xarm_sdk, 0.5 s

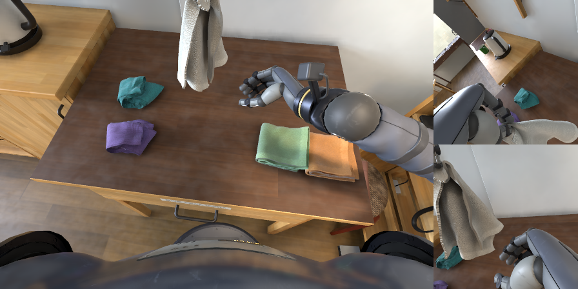R 440 -65 974, 16 76 -63, 99 -16 6, 22, tips 15 28 124, 21 65 125, 4 66 126, -12 66 122, -28 68 110. L 528 36 1163, 0 0 -100, -34 -94 0, 1, tips 8 -38 124, 20 -51 125, 5 -59 125, -12 -49 121, -28 -51 110. Base. Head 0 62. Camera 115 0 1346, 47 0 -88, 0 -100 0
right.set_servo_cartesian([440.0, -64.9, 974.3, 174.9, -51.0, 84.5])
right.set_gripper_position(195)
right.move_thumb(14.9, 28.3, 124.2)
right.move_index(20.8, 65.2, 125.3)
right.move_middle(3.9, 65.5, 125.6)
right.move_ring(-12.4, 66.0, 121.6)
right.move_little(-27.8, 68.5, 109.6)
left.set_servo_cartesian([528.3, 35.7, 1162.7, 180.0, -0.1, -20.0])
left.set_gripper_position(13)
left.move_thumb(8.2, -38.3, 123.8)
left.move_index(19.8, -50.8, 125.3)
left.move_middle(4.6, -58.8, 125.2)
left.move_ring(-12.2, -49.4, 121.4)
left.move_little(-28.0, -50.8, 109.6)
base.move(0.0, 0.0, 0.0)
head.move(0.0, 62.0)

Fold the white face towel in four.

right.set_servo_cartesian([450.7, -39.3, 977.0, 174.6, -62.5, 70.2])
right.move_thumb(15.2, 28.2, 123.8)
right.move_index(20.8, 65.4, 124.9)
right.move_middle(3.9, 65.6, 125.9)
right.move_ring(-12.5, 66.0, 121.7)
right.move_little(-27.7, 68.3, 109.6)
left.set_servo_cartesian([528.3, 35.8, 1162.8, 179.9, -0.1, -20.0])
left.set_gripper_position(0)
left.move_thumb(19.5, -72.5, 106.7)
left.move_index(19.6, -33.1, 117.3)
left.move_middle(4.8, -49.5, 121.1)
left.move_ring(-12.0, -49.5, 121.1)
base.move(-0.1, 0.0, 0.0)
